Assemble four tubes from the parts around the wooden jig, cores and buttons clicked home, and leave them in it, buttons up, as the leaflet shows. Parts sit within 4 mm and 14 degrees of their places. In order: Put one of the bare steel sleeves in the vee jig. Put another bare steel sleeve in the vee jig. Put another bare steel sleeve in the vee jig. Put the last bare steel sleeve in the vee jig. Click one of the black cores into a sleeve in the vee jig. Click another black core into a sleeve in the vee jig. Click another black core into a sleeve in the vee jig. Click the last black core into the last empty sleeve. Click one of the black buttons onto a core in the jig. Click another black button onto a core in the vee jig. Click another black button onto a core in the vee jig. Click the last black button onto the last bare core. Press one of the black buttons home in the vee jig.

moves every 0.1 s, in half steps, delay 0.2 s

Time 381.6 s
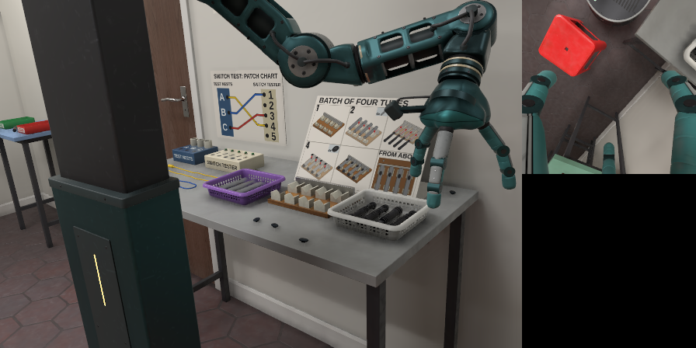C517 R573562415500600500563500578148t500416653i573542653m427542653e522512448

hold
R491508509498492498500t500506500i495497500m505497500
R478522520498480494500t500512500i490494500m510494500
R459536535498476494500t500511500i490494500m510494500
R442544547500480498500t500508500i491495500m509495500
R432550556500484502500t500506500i491495500m509495500
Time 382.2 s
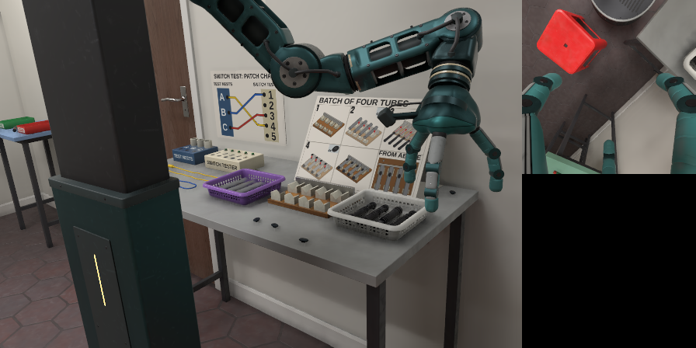C517 R569566418503600499554499584129t500427653i563536653m437537653e514519452

R432554558502486506500t500505500i491495500m509495500
R432556558502484506500t500506500i491495500m509495500
R432556558500480504500t500507500i491495500m509495500
R432554558500476502500t500508500i490494500m510494500
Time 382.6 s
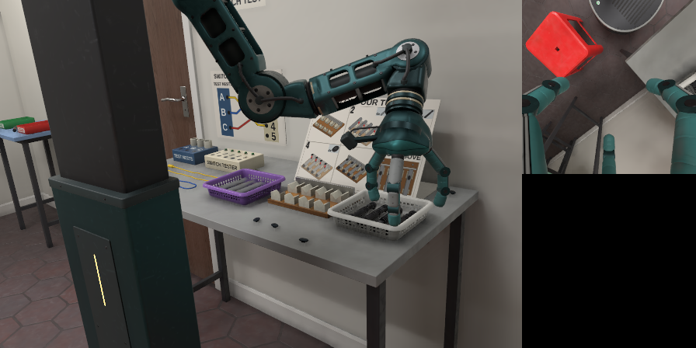C517 R554577431500600500544500590108t500434653i553530653m447530653e498530460

R434552556500476500500t500508500i490494500m510494500
R446544547502482500500t500508500i490494500m510494500
R459532533502486500500t500508500i490494500m510494500
R478520520t500508500i489494500m511494500
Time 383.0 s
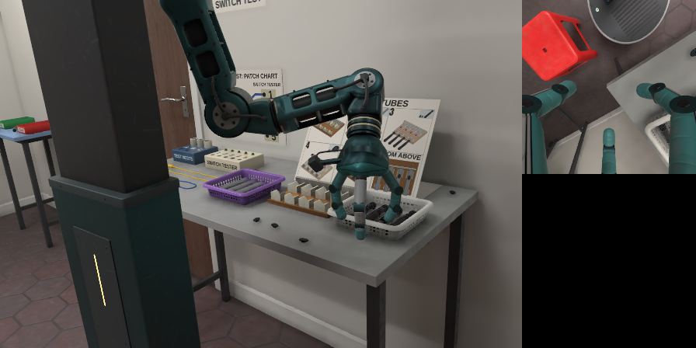C517 R541588442500600500529500596083t500445653i541524653m459524653e480535465

Rt500510500i489494500m511494500
R500502500500500500500t500512500i495497500m505497500
Rt500512500i495497500m505497500
Rt500513500i496498500m504498500
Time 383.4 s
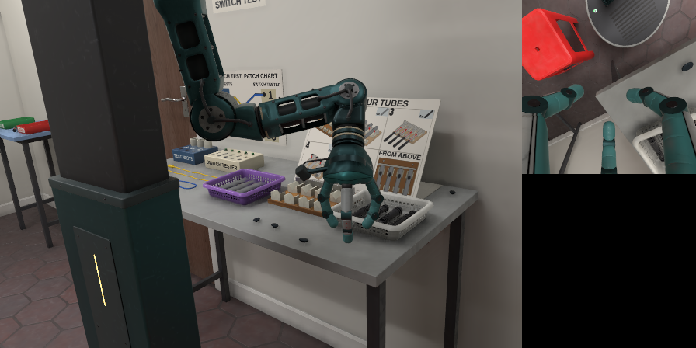C517 R538591445500600500525500597059t500455653i530517653m470517653e476536466

Rt500506498i490494497m510494497
Rt500502499i498499499m502499499
Rt500503499i498499499m502499499 B500500503
Rt500514496i487492494m513492494 B500500509
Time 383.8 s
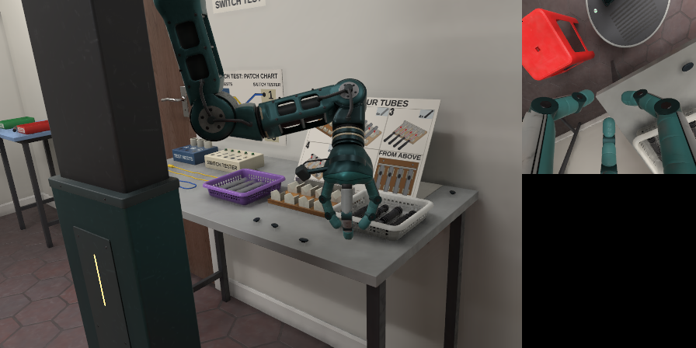C517 R538591445500600500525500597039t500468652i523513652m477513652e476536466

Rt500523491i475486486m525486486 B500500519
Rt500498501i503502501m497502501 B500500529
R500500502t500489505i515509507m485509507 B500500538
B500500546
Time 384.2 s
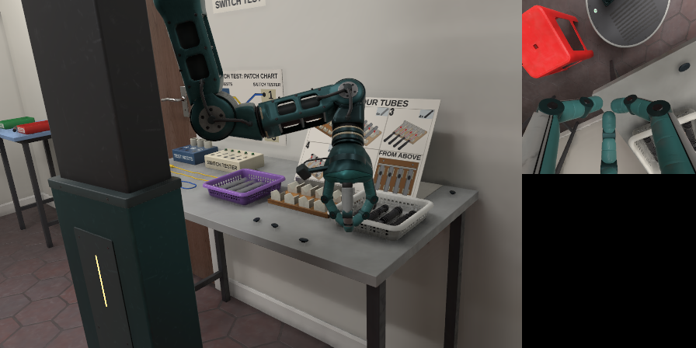C517 R538591448500600500522500598004t500485646i507504644m493504644e476536467

R500500502500498500500 B500500553
B500500560
B500500567
B500500572
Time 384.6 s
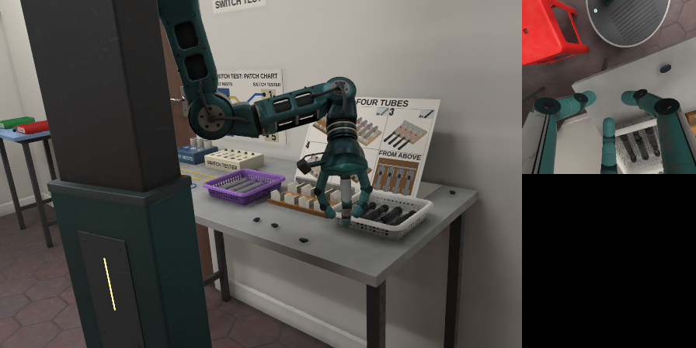C517 R537591462500600500505500600041t500471653i525514653m475514653e473536471

B500500576
R498500502 B500500579
B500500582
B500500583
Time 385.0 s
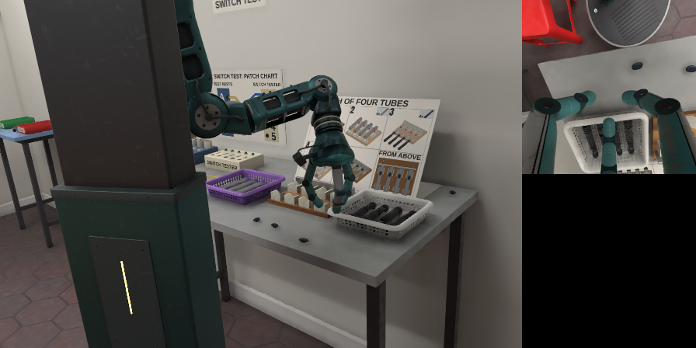C517 R533591481500600500482500598042t500471653i525515653m475515653e468536475

B500500583
B500500582
B500500580
B500500577
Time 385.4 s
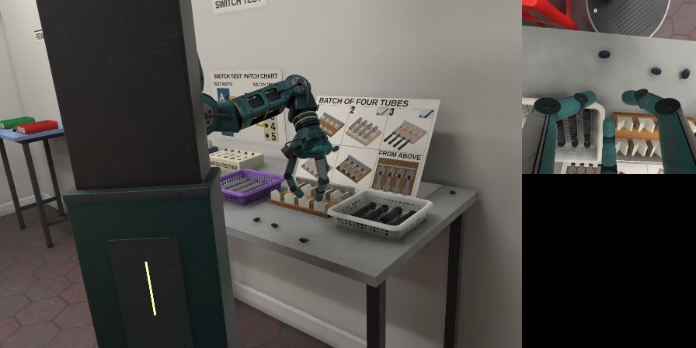C517 R523591500500600500459500591042t500471653i525515653m475515653e462536478

B500500572
B500500566
B500500560
B500500553
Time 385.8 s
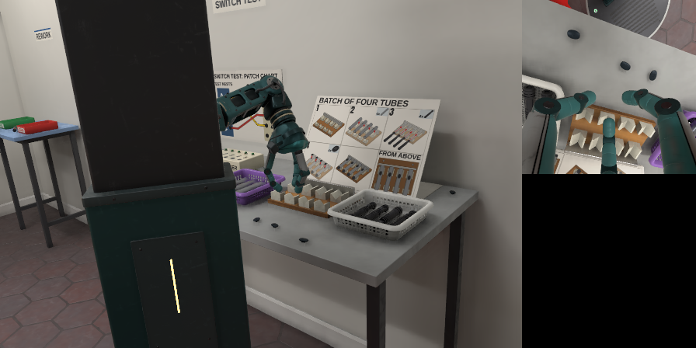C517 R512591513500600500442500582042t500471653i525515653m475515653e457536480

R502498500 B500500545
B500500536
B500500528
B500500518
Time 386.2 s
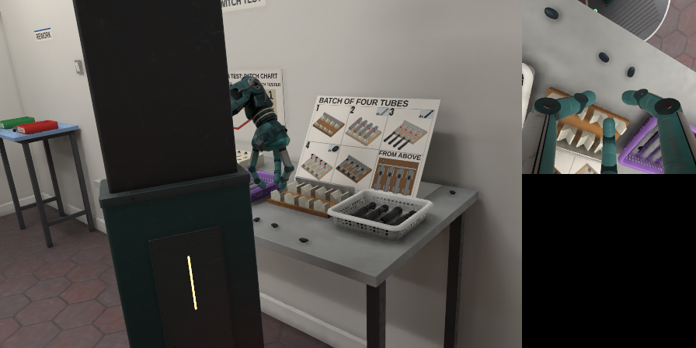C517 R502591522500600500430500571042t500471653i525515653m475515653e452536480

R502500498 B500500509
B505500502
B515500499
B528500499
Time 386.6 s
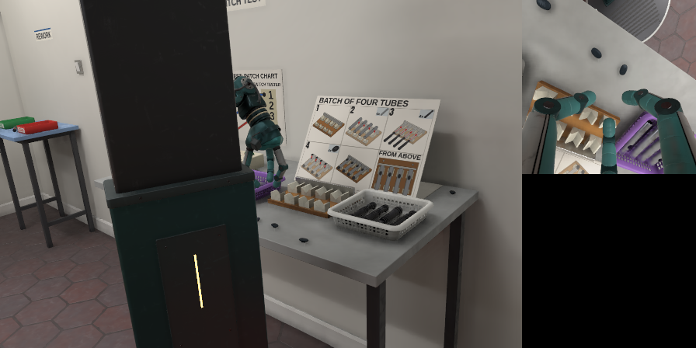C517 R499591524500600500427500568042t500471653i525515653m475515653e451536480

B541500499
B552500499
B559500499
R498502504 B563500499
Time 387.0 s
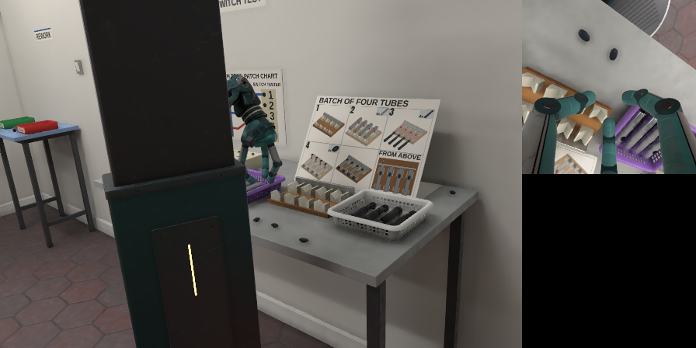C517 R493590538500600500427500569042t500471653i525515653m475515653e445536496

B563500498
B561500498
B555500499
B547500499
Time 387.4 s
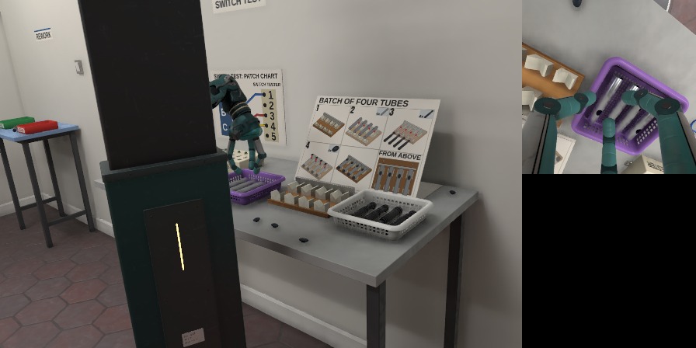C517 R484591564500600500428500569042t500471653i525515653m475515653e435536520

B536500499
B524500500
hold
hold
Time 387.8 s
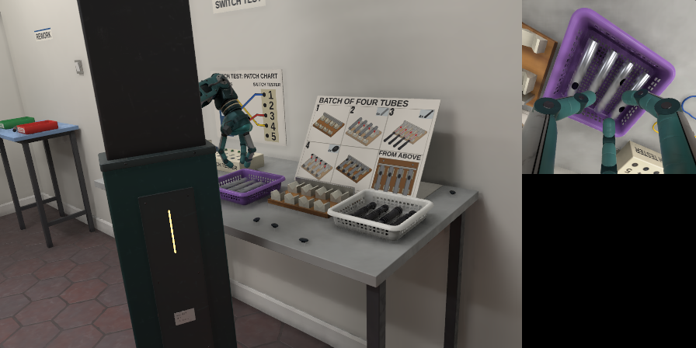C517 R478591579500600499428501569042t500471653i525515653m475515653e429536536

hold
R500526502t500502499i498499499m502499499 B501500500
R497556512500502500500t500505499i494496498m506496498
R493570519500504500500t500501500i499499500m501499500
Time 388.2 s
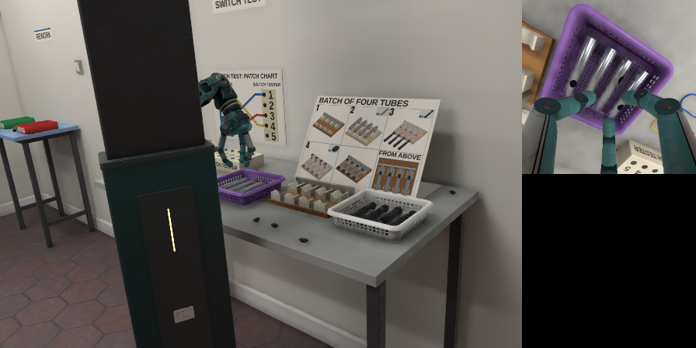C517 R478593579500600500428500569041t500471652i525514653m475514652e429536536

R495566516t500503499i496498499m504498499
R498554506t500500501i501501501m499501501
R500538498t500500501i499500500m501500500
R500520498t500496501i503502501m497502501
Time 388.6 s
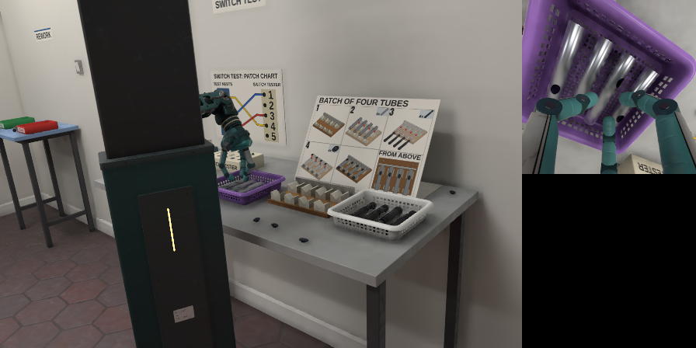C517 R477605582500600500429500570033t500474652i521512652m479512652e430536539

Rt500491500i508505500m492505500
R498500504t500488500i512507501m488507501
Rt500490500i510506500m490506500
R500500500
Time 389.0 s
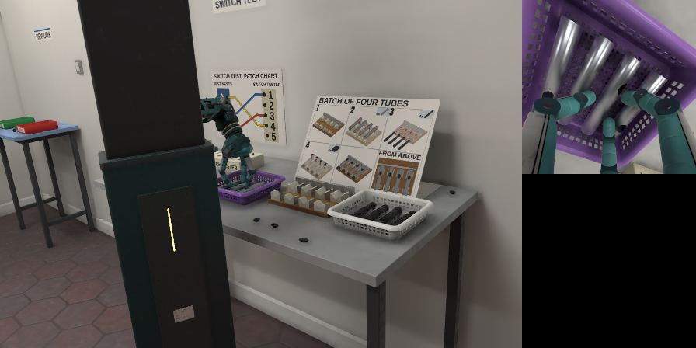C517 R477609582500600500429500570050t500466653i529516652m471516652e431535540

hold
hold
Rt500499500
hold
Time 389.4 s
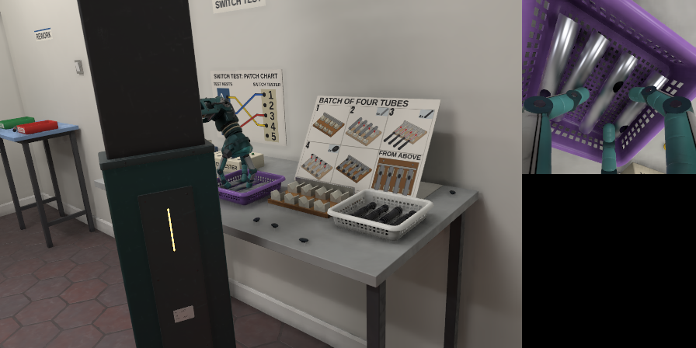C517 R477609582500600500429500570062t500461653i534520652m466520652e431535540

Rt500503500i498499500m502499500
R500502500t500509500i493496500m507496500
R500504498t500502500i498499500m502499500
R502506498t500504499i494496499m506496499
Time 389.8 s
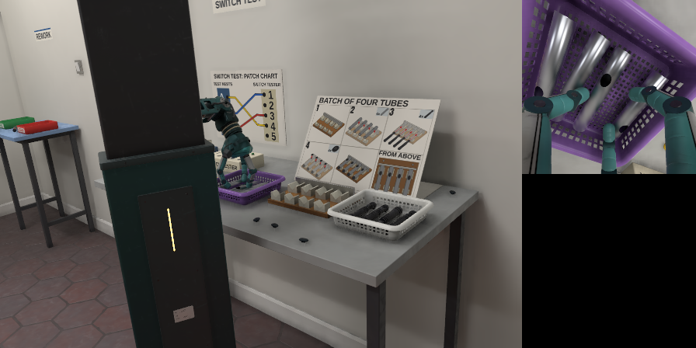C517 R477609582500600500429500570060t500462653i533519652m467519652e431535540

R502506500t500505498i494496498m506496498
R500506502t500505499
R500506500t500502501i499499501m501499501
Rt500500501i500500501m500500501
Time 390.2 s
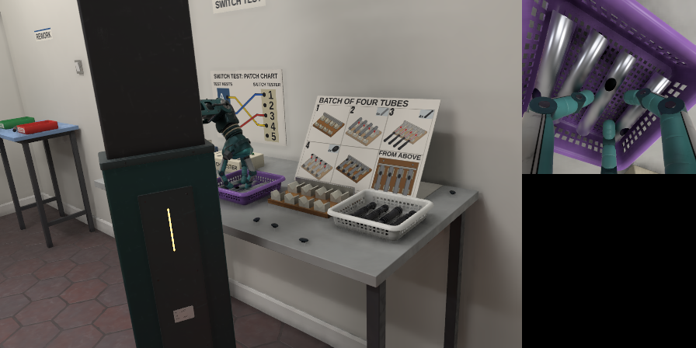C517 R477610582500600500429500570042t500470651i525515651m475515651e431535540

R500504500t500502500i496498500m504498500
R500504500t500503499
Rt500504501i498499501m502499501
Rt500508501i495497501m505497501
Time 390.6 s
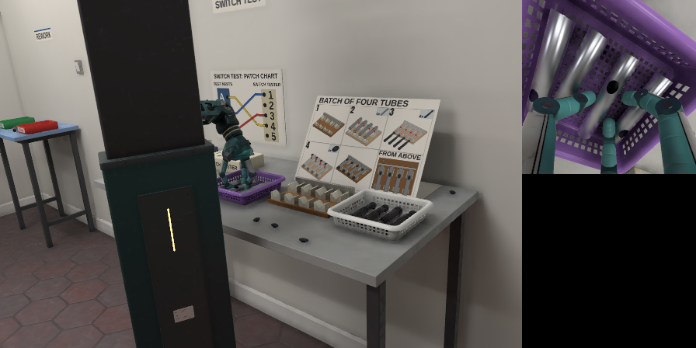C517 R477612582500600500429500570037t500471652i523513651m477513651e431535540

Rt500511501i492496501m508496501
Rt500502499i497498499m503498499
Rt500502497i497498497m504498497
hold
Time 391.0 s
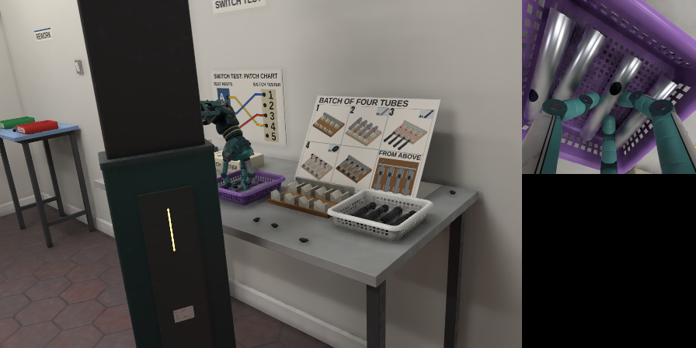C517 R477611582500600500429500570030t500476654i519511653m480512653e431535540

Rt500509497i495497498m506496498
R500496500m505497499
R500486500
R500472500
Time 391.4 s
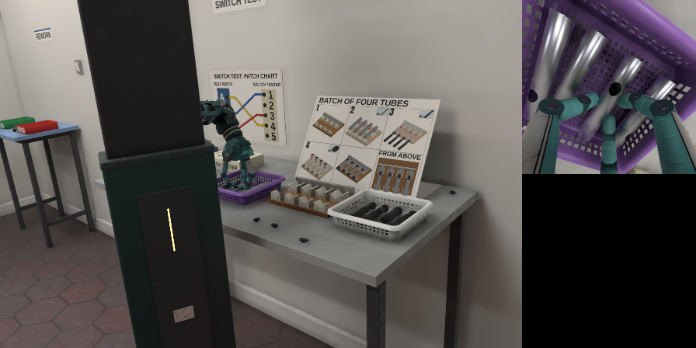C517 R477611582500600500429500570027t500476653i518510651m482510652e431535540

R500454498t500508498i496496499m504496499
R500440498i496496499m504496499
R500442500i497496499m504496499
R500454500i497496498m503496498
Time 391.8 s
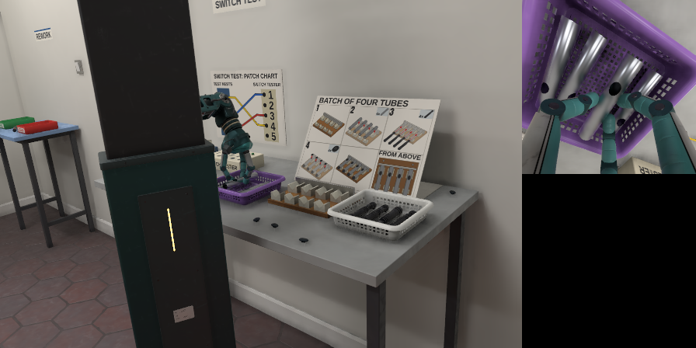C517 R477602582500600501429500570027t500475653i518510652m482510652e430536538

R500474500i497496498m503496498
Ri497495499m503496498
Ri498496499m503496498
Ri498495499m502496499
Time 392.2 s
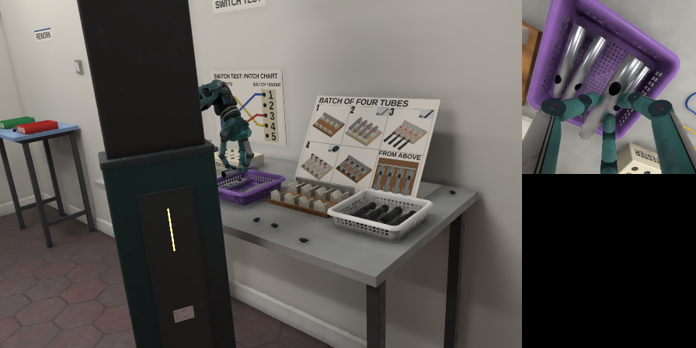C517 R477596582500600500429500570027t500475654i518510652m482510652e430536538

Ri498495498m502496498 B499500500
Ri498495498m502496498 B490500500
Ri498495498m502495498 B475500500
Ri498495499m502495499 B461500500
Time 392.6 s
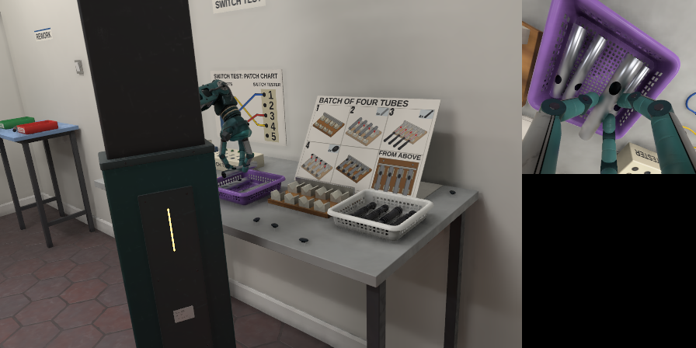C517 R477596581500600500429500570027t500475653i518510652m482510652e430536537

Ri498495499m502495499 B453500500
Ri498495499m502495499 B453500500
Ri497495499m502495499 B462500500
Ri497495498m502495499 B478500500
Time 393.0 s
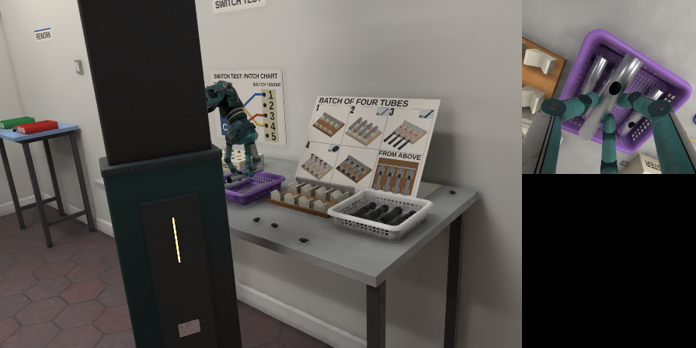C517 R485596563500600501429499570027t500475653i518510653m482510652e437536520

Ri498495498m502495498
Ri498495498m502495498
Ri498495498m502495498
Ri498495499m502495499
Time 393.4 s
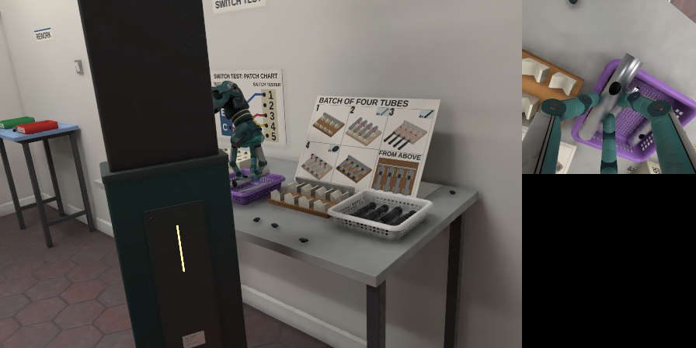C517 R487596558500600501429499570027t500475654i518510652m482510652e439536514

Ri498495499m502496499
Ri498495499m502495499
Ri497495498m502495499
Ri497495498m502495499
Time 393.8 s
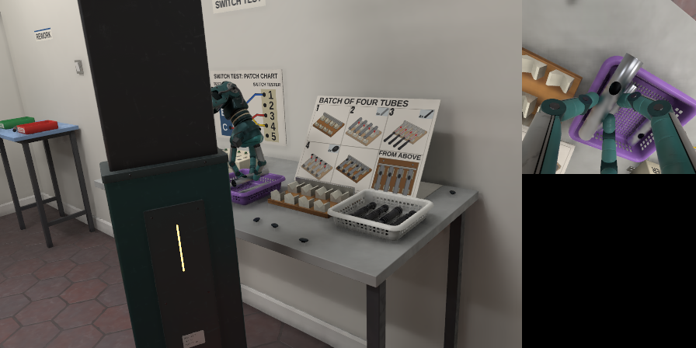C517 R486596558500600501429499570027t500475654i518510653m482510653e439536515

Ri497495498m502495498
Ri498495498m502495498
Ri498495498m502495498
Ri498495499m502496499
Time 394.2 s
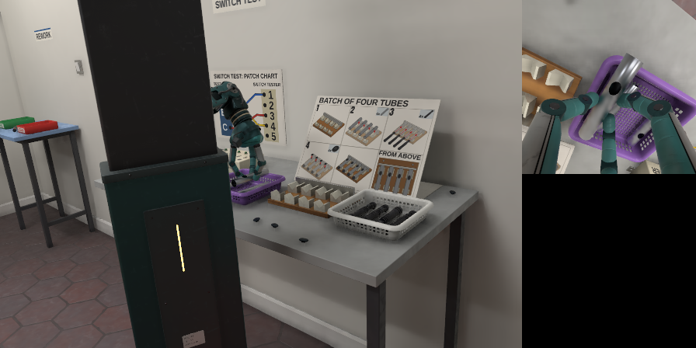C517 R486596559500600500429500570027t500475654i518510653m482510653e439536515

Ri498495499m502496499
Ri498495499m502496499
Ri497495498m502495499
R502500502502504500500i497495498m502495499
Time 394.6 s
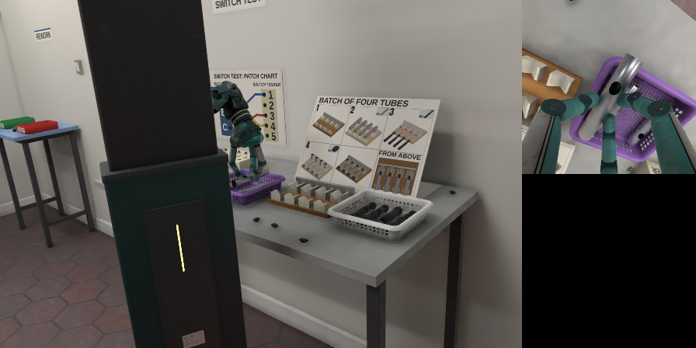C517 R486596558500600500429500570027t500475654i518510653m482510653e439536515

R509498507512514501500i497495498m502495498
R517496517522530500500i498495498m502495498
R528494528534550501500i498495498m502495498
R537492533542568501500i498495498m502496498
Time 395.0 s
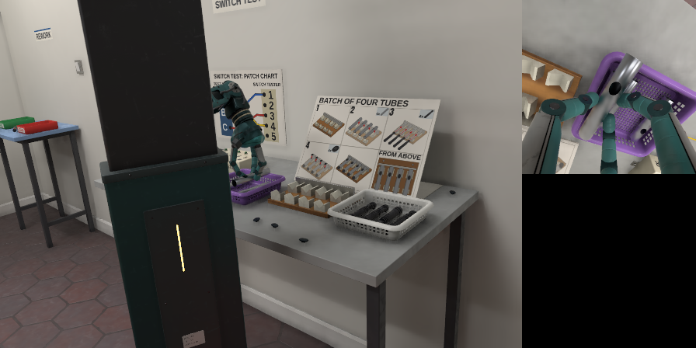C517 R488596560500600509437493578027t500475654i517510653m482510652e440536515

R545492530544578502500t500509497i498495499m502496499
R550494524543582505500i498495499m502496499
R553492516539582507500i498495499m502496499
R555490510533582509500i497495498m502495499
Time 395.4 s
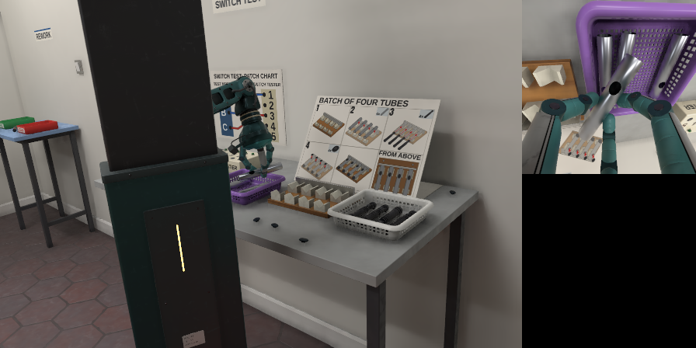C517 R497594568511592537486465593027t500476653i518510653m482510653e443535515

R554488504529578512500i497495498m502495499
R552490500527576512500i497495498m502495499
R552490494523574514500i498495498m502495498
R549490490521572516500i498495498m502495498
